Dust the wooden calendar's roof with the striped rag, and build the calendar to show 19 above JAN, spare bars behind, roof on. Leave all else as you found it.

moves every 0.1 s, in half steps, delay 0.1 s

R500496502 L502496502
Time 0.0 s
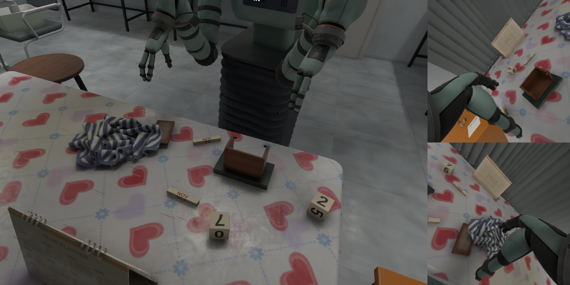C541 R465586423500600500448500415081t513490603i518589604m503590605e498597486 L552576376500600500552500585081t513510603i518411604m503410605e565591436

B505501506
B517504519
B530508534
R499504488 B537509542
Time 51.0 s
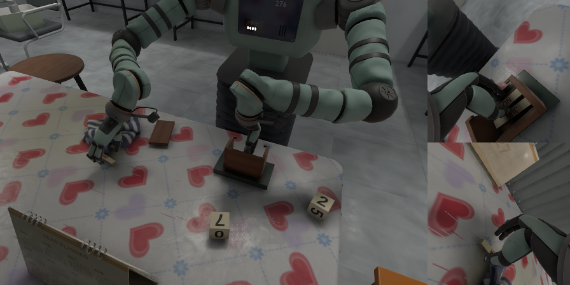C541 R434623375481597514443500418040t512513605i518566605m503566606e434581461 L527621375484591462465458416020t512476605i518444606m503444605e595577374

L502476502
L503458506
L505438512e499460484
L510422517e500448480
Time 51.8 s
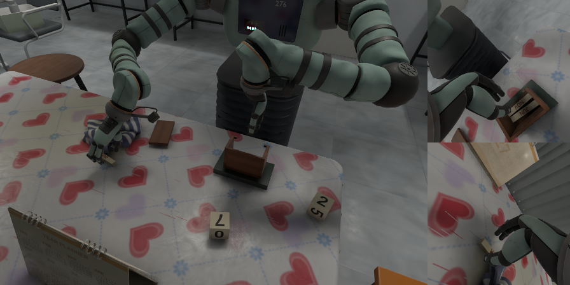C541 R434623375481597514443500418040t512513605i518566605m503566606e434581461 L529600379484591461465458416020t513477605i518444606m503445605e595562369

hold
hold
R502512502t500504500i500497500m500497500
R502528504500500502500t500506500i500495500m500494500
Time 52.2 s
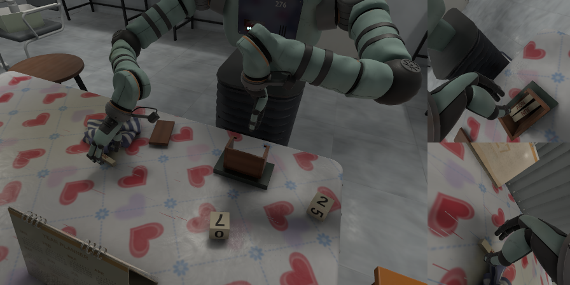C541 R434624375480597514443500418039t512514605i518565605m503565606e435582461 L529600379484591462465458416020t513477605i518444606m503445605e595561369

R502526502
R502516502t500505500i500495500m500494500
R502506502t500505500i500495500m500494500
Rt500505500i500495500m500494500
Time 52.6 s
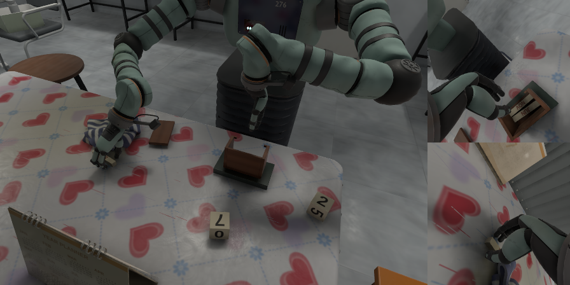C541 R434629375480597514443500418027t512520605i518560605m503559606e436583461 L529600379484591462465458416020t513477605i518444606m503445605e595561369

Rt500505500i500495500m500494500
Rt500505500i500495500m500494500
Rt500505500i500495500m500494500
Rt500506500i500495500m500494500
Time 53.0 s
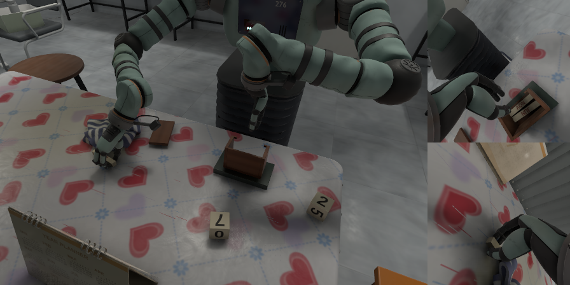C541 R434629375480597514443500418014t513526605i518553605m503551606e436583461 L529600379484591462465458416020t513477605i518444606m503445605e595561369

Rt500502500i500495500m500499500
Rt500500499i500495500
Rt500505498i500498499m500496498
Rt501510497i500497498m500495498
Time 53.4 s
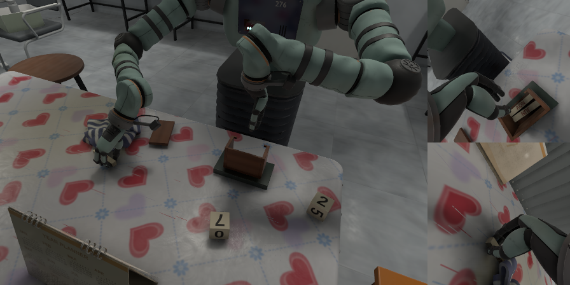C541 R434629375480597514443500418012t512525605i518550606m503550606e436583461 L529600379484591462465458416020t513477605i518444606m503445605e595561369

Rt501515496i500495498m500494498
Rt501515496i500494498
Rt501513496m501494498 L500496500500500502500t500503500i500498500m500497500
R508496497i499493497 L496488496505500510500t500508500i500493500m500492500
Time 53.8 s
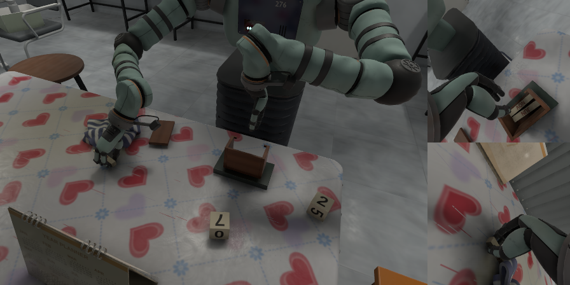C541 R434629375480597514443500418009t513528605i518550605m503550606e436583461 L529600379484591462465458416020t513477605i518444606m503445605e595562369

R515492493 L489478493510500519500t500512500i500489500m500488500
R527484486 L481466486517502535500
R536476479500500498500 L470454478524504548500
R542460476497498492500 L466450475527504556500
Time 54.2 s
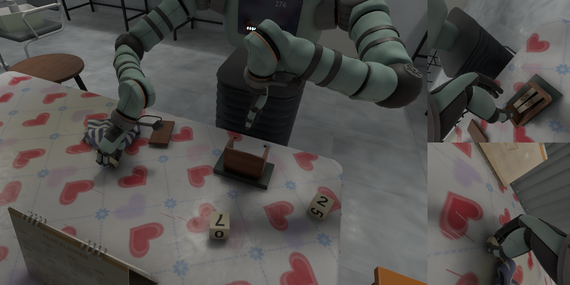C541 R438627373480597514443500418009t513528605i517550605m504549606e438584457 L524594377465589472472461412042t513488605i518434606m503433605e600567370

R544446478495496484500 L464446473527502560500e502560524
R543430486487492467500 L462446473529502560500e490560527
R544418494482488451500 L460446475529502560500e478556528
R542412498479486442500 L458448478529502562500
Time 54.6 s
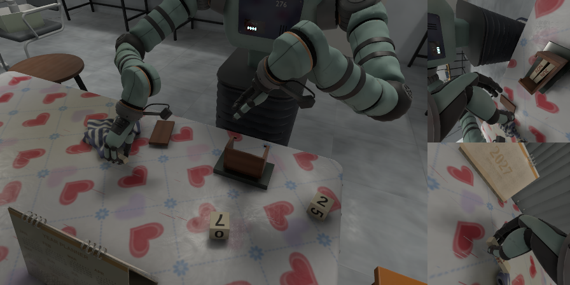C541 R450612368503600505449505414009t513528605i517550605m504549606e436580456 L513580370425566493487475404044t513489605i518433606m503432605e598579375

R540410501479484438500 L456448478529502560500
R542408500478482434500 L456450476527502560500
R542408498476484434500 L454454478527502558500
R542410498476484434500 L444464485522502546500
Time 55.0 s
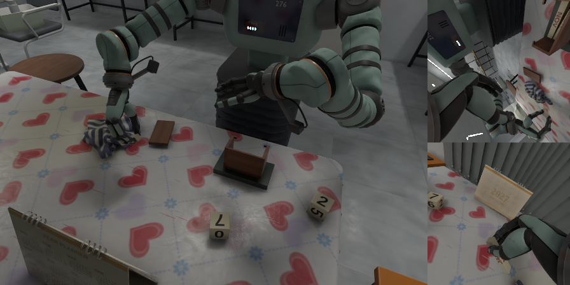C541 R460592367550586492464512407009t513528605i517550605m504549606e433579461 L503569365404527506492493401044t513489605i518433606m503432605e589587381

R544412498476484434500 L437476493515502533500
R544414498476484434500 L444486501508500519500
R544414498476484434500 L460494503
R544416498476484436500 L480498506500500502500
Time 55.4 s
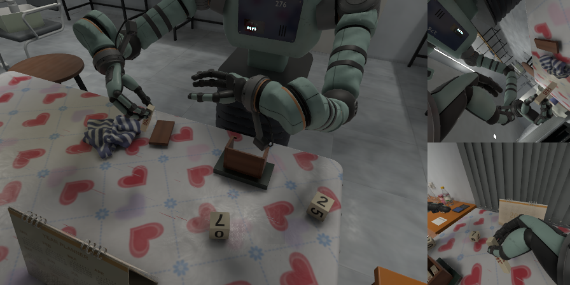C541 R470575366582556488480509403009t513528605i517550605m504549606e436583460 L491565364401510508491499400044t513489605i518433606m503432605e577586384

R542424496479486440500 L496498504
R534444497484490455500 L502496502
R524464498489494471500
R512480501495496484500
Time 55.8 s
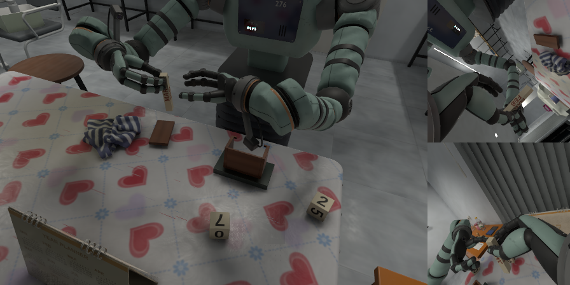C541 R478560365598520491491501400009t513528605i517550605m504549606e442589456 L490565364401510509491499400044t513489605i518433606m503432605e577586384

hold
R502496502500500498500
hold
hold
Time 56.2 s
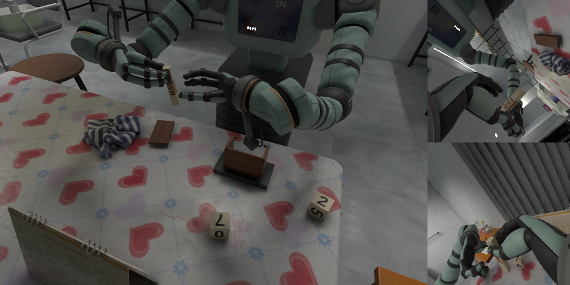C541 R479558365599515492492500400009t513528605i517550605m504549606e443589456 L489565364401510509491499400044t513489605i518433606m503432605e577586384

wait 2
L504498502
hold
Rt500512496i500493498m500493496
L502496502
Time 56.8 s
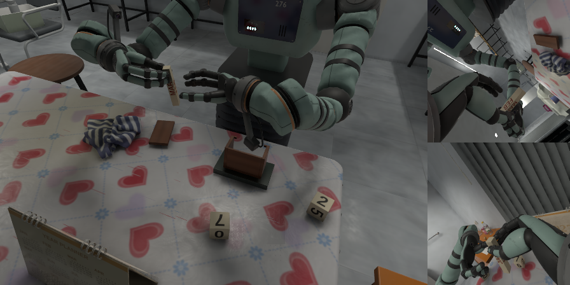C541 R479558365599514492492500400009t513528605i517550605m504549606e443590456 L490565364401510509491499400044t513489605i518433606m503432605e577586384

hold
L498496504504498498500t500494500i500505500m500505500
L491492509511494493500
L483492510511494491500i500505500m500505500
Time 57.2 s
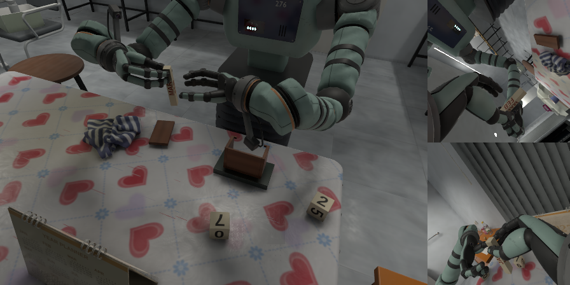C541 R479558365599514492492500400009t513527605i518550605m503549605e443590456 L488565365401513507494503400037t513486605i518436606m503436605e576587385

L479496508506496496500t500495500i500506500m500505500
L480500504502498498500t500495500i500506500m500505500
L488498503i500506500m500505500
L496498502t500495500i500506500m500505500
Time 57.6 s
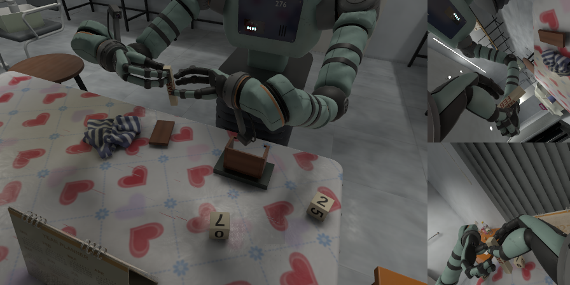C541 R479558365599514492492500400009t513527605i518550605m503549605e443589456 L484565365401515506495507400027t513481605i518442606m503441605e574585385

Rt500513496m501494498 L500498502t500495500i500506500m500505500
Lt500495500i500506500m500505500
Lt500495500i500506500m500505500
Lt500495500i500506500m500505500
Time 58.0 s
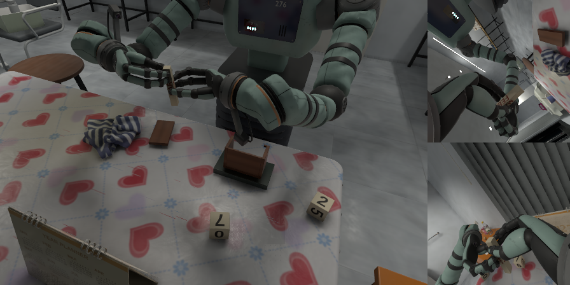C541 R479558365599514492492500400009t513528605i518550605m504549606e443589456 L484565365401515506495506400015t513476605i518449606m503447605e573585385

Lt500494500i500504500m500505500
Lt500499499i500501499m500505500
Lt500495498i499505498m500501499
Lt500491497i499508497m501502498
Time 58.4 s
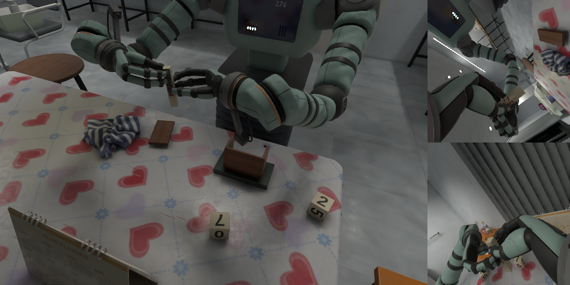C541 R479558365599515492492500400009t512528605i518550605m504549606e443589456 L484565366401515506495506400011t513474605i518451606m503450606e573585385

Lt501486496i499510497m501503498
hold
hold
hold
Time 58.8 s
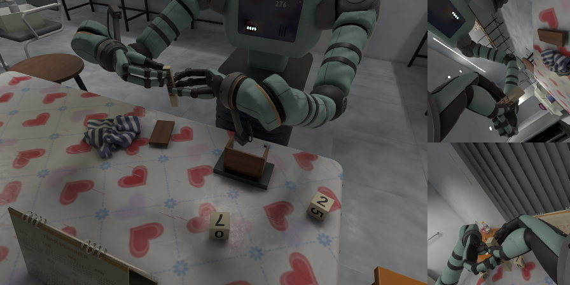C541 R479558365599514492492500400009t512528605i518550605m504549606e443590456 L484565365401515506495506400010t513473605i518451606m504450605e573585385

Rt500507498i500497499m500496498 Lt501488496
Rt499500500i500499500m500499500
Rt500499500i500501500m500501500
Rt500499500i500502500m500502500
Rt500498500i500503500m500502500
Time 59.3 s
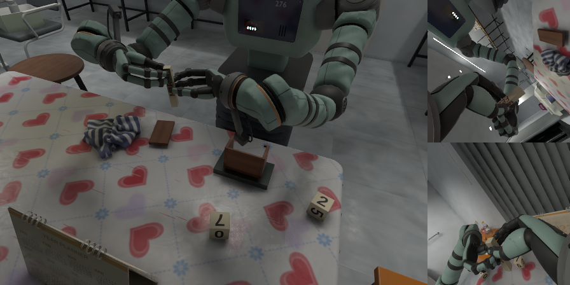C541 R479558365599514492492500400012t512526605i518551605m504551606e443589456 L484565365401515506495506400010t513473605i518452606m504450605e573585385

Rt500497500i500503500m500503500
Rt500492499i500508500m500509499
Rt501494500m500508499
hold
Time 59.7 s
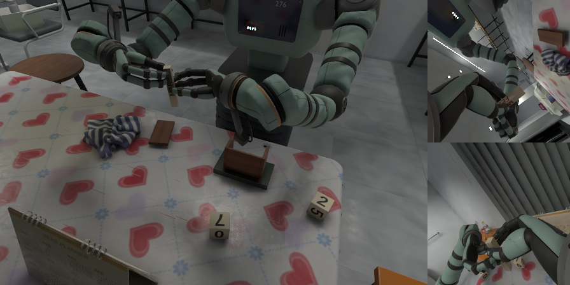C541 R479558365599514492492500400023t512521605i518556605m504556606e443589456 L484565365401515506495506400010t513473604i518452606m504450605e573585385

hold
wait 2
Rt500501500
R500496502m500499500 L504496502
R490496503e504500496 L510496501
